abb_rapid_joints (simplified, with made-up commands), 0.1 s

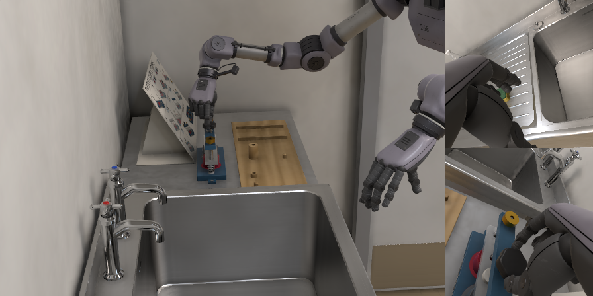R joints 35 32 65 60 -85 -62, 577 -445 149, 1 1 -100, 63 78 1, 21, tips 13 22 124, 23 71 125, 5 44 63, -12 43 56, -28 40 51. L joints 17 41 115 38 -89 16, 519 425 292, 0 0 -100, -100 0 0, 96, tips 15 12 123, 26 -105 124, 5 -106 125, -16 -106 122, -40 -102 103. Torso joints 588. Base. Camera 1269 1410 923, -34 -85 -40, -92 38 -3
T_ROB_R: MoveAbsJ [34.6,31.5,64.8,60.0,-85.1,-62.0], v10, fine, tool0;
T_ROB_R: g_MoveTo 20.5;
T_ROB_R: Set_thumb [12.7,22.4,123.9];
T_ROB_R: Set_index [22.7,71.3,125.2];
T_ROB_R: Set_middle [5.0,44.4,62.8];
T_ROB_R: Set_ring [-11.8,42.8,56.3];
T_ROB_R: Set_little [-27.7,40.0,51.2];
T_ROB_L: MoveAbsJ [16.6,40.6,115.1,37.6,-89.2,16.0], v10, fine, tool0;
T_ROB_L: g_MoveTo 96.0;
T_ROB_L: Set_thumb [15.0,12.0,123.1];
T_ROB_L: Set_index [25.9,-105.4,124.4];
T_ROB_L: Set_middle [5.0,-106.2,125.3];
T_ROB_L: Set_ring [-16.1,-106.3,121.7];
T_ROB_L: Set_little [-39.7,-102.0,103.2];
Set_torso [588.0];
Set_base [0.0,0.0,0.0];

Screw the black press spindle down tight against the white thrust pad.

T_ROB_R: MoveAbsJ [28.2,32.1,74.3,55.9,-77.7,-45.2], v400, fine, tool0;
T_ROB_R: g_MoveTo 5.3;
T_ROB_R: Set_thumb [21.4,64.7,105.8];
T_ROB_R: Set_index [18.7,26.6,102.2];
T_ROB_R: Set_middle [5.0,44.6,62.4];
T_ROB_R: Set_ring [-11.6,42.2,56.7];
T_ROB_R: Set_little [-27.5,40.2,51.0];
T_ROB_L: MoveAbsJ [16.7,40.5,115.0,37.5,-89.2,15.9], v10, fine, tool0;
Set_base [0.1,-0.1,0.0];
